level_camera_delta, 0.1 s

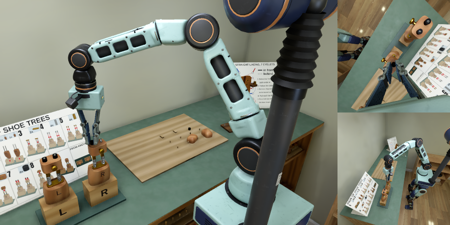R -246 521 786, 0 100 -1, -100 0 1, 14. Base. Camera 811, 1 47 88, 100 -3 0

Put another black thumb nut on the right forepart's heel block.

R500500500500556499486 B500500500
